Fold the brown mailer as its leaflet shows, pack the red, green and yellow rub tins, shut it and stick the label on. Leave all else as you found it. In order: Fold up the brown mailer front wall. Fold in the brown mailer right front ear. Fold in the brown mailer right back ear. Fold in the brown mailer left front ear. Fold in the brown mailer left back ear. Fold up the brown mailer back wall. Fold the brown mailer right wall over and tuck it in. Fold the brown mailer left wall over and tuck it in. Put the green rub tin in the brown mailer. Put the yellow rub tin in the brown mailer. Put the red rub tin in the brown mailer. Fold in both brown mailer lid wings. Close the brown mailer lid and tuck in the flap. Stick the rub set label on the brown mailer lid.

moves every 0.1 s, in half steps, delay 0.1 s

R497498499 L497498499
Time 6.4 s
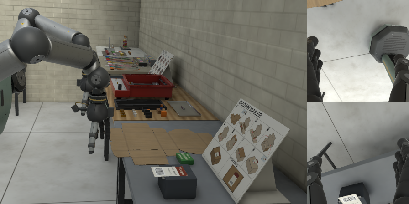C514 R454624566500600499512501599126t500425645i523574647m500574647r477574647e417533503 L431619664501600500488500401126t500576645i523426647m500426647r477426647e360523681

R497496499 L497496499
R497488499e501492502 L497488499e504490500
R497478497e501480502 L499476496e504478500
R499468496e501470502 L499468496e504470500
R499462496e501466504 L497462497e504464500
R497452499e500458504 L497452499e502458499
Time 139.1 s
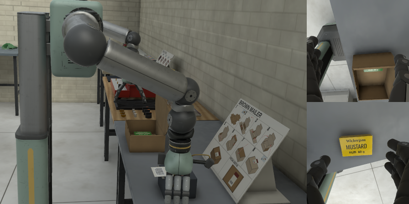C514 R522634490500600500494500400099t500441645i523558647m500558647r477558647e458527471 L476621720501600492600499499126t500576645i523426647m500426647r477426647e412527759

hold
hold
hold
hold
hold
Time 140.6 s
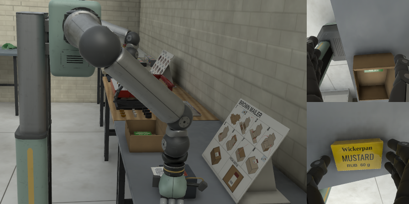C514 R518653492500600500494500400099t500441645i523558647m500558647r477558647e467529474 L475621721501600491600498499126t500576645i523426647m500426647r477426647e413526759

hold
hold
Rt500503500i500498500m500499500r500498500
Rt500506500i500495500m500495500r500495500
R498500501
Ri500495500m500495500r500495500
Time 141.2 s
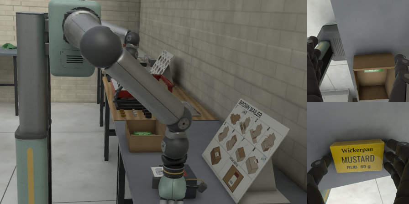C514 R518653492500600500494500400094t500444645i523555647m500555647r477555647e468529474 L475621721501600491600498499126t500576645i523426647m500426647r477426647e413526759

Ri500495500m500495500r500495500
Ri500495500m500495500r500495500
Rt500502500i500495500m500495500r500495500
Rt500503500i500495500m500495500r500495500
Rt500504500i500495500m500495500r500495500
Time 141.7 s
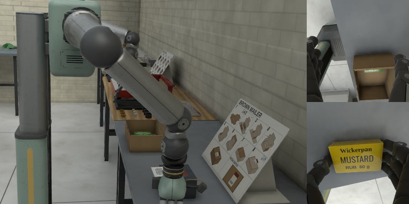C514 R518654492500600500494500400084t500446645i523548647m500548647r477548647e468529474 L475621721501600491600498499126t500576645i523426647m500426647r477426647e413526759

Rt500499500i500495500m500495500r500495500
Rt500503500i500499500m500499500r500499500
Rt500511500i500497500m500497500r500497500
Rt500518500i500494500m500495500r500494500
Rt500518500i500493500m500493500r500493500
Rt500519499i500490500m500490500r500490500
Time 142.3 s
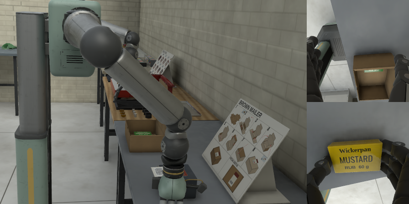C514 R518654492500600500494500400081t500448645i523546647m500546647r477546647e468529474 L475621721501600491600498499126t500576645i523426647m500426647r477426647e413526759

Ri500489500
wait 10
R499498503
hold
R499498503
hold
hold
R497490499
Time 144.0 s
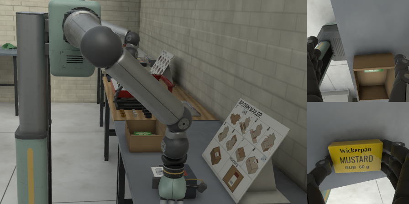C514 R518654492500600500494500400080t500449645i523546647m500546647r477546647e468529474 L475621721501600491600498499126t500576645i523426647m500426647r477426647e413526759

R497474499
R496434512500502500500
R492396529500506500500
R488386561500516500500
R483402591500524500500
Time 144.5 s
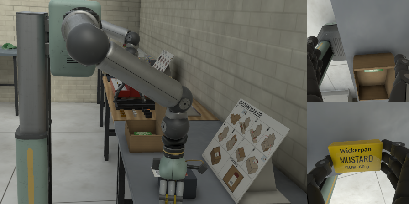C514 R518637497501600500490500400080t500449645i523546647m500546647r477546647e461527472 L475621721501600492600498499126t500576645i523426647m500426647r477426647e413526759

R482436611500530500500
R481468620501536502500
R478486627501538502500
R475490631501538502500
R473494636503538501500
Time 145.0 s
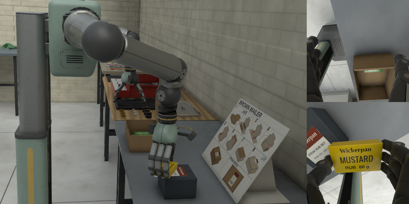C514 R513625528501600499460500408080t500449645i523546647m500546647r477546647e469526474 L475621721501600491600498499126t500576645i523426647m500426647r477426647e413526759

R473496636503538501500
R475498631501536502500
R480500631500534500500e625504603
R481502630502532499500e618492623
R483500630503532501500e603490638
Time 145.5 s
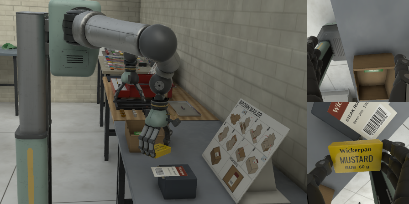C514 R508625565500600499432500426080t500449645i523546647m500546647r477546647e502527494 L475621721501600491600498499126t500576645i523426647m500426647r477426647e413526759

R482500632501532502500e593486650
R482502628500532500500e573488654
R482502628502530499500e551496648
R481500629503528501500e534490648
R481502629502526499500e520494647
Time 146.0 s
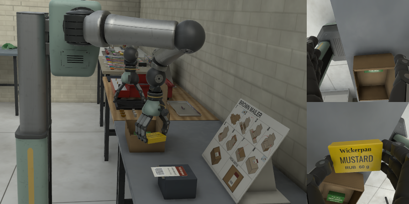C514 R504626601500600500414500449080t500449645i523546647m500546647r477546647e526524535 L475621721501600491600498499126t500576645i523426647m500426647r477426647e412526759

R482502628502522499500e505504636
R481502629501522502500e494512630
R482502628500522500500
R481502629502520499500e474512623
R481500629502520499500e462494621
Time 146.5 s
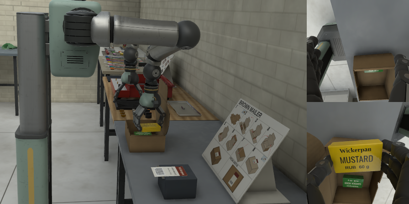C514 R500627637500600499405500469080t500449645i523546647m500546647r477546647e527525573 L475621721502600491600498499126t500576645i523426647m500426647r477426647e412527759

R480502627502520499500e453494618
R484502614502520499500
R489500569502512499500
R495498519
R501498497
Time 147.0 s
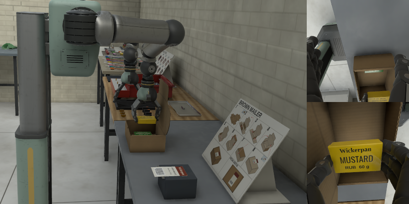C514 R497628665500600499401500484080t500449645i523546647m500546647r477546647e517526601 L474621722502600491600498499126t500576645i523426647m500426647r477426647e413526759

hold
R499504496
R497538497
R495576498
R497590497e486568508
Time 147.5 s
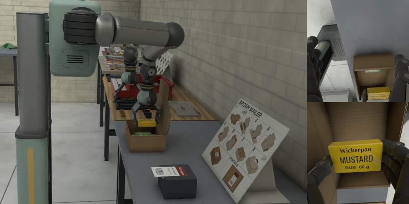C514 R497634665500600500401500484080t500449645i523546647m500546647r477546647e516528601 L475621721502600491600498499126t500576645i523426647m500426647r477426647e413526759

R499582496e486574502
R499562496e487564499
R499542496e489554494
R499522496
R499514496t500514500i500492500m500492500r500492500
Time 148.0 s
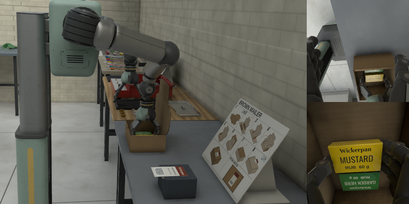C514 R497652665500600500401500484080t500449645i523546647m500546647r477546647e513546601 L475621721502600491600498499126t500576645i523426647m500426647r477426647e413526759

Rt500505500i500497500m500497500r500497500
R499500498t500499500i500501500m500501500r500501500
hold
Ri500501500m500501500r500501500
Rt500499500i500501500m500501500r500501500
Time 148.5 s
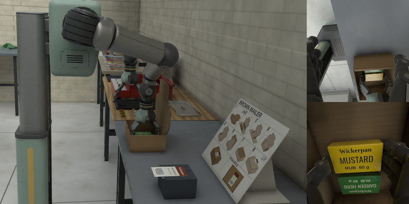C514 R497653664500600500401500484083t500447645i523547647m500547647r477547647e512547601 L475621721501600491600498499126t500576645i523426647m500426647r477426647e413526759

Rt500497500i500503500m500503500r500503500
Rt500494500i500507500m500507500r500507500
Rt500493500i500508500m500508500r500508500
Rt500494500
hold
Rt500497499
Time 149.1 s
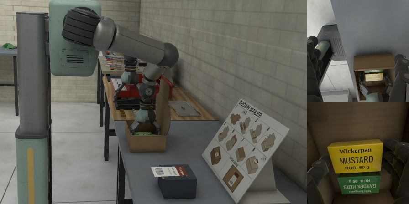C514 R497653664500600500401500484097t500441645i523555647m500555647r477555647e512547601 L475621721502600491600498499126t500576645i523426647m500426647r477426647e413526759

Rt500498499
Rt500499499
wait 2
Rt500501500
hold
R500498496
Rt500501500
Rt500501500
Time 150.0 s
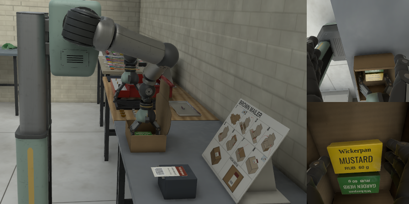C514 R497653664500600500401500484098t500440644i523556647m500556647r477556647e512547601 L475621721502600491600498499126t500576645i523426647m500426647r477426647e413526759

Rt500501500
Rt500501501
R499496498t500501501
R499480498
R497458497t500501500
R497434497
R497416499
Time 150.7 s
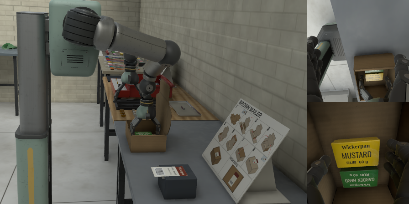C514 R497645664500600500401500484096t500442645i523556647m500556647r477556647e515543600 L475621721501600491600498499126t500576645i523426647m500426647r477426647e413526759

R497412497
R497418488t500498500i500502500m500502500r500502500e514430497
R500444442e528428467
R503470391e542438423
R508486365e545462398
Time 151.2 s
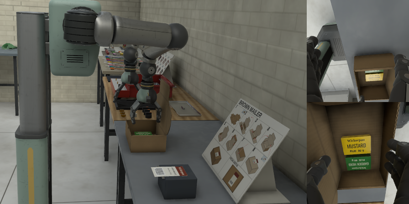C514 R497628656501600500401501484098t500441645i523557647m500557647r477557647e519529595 L475621722502600491600498499126t500576645i523426647m500426647r477426647e413526759

R514490363
R521496364498504501500
R525498369498508501500
R527500368500510500500
R530500371500512500500e499484369
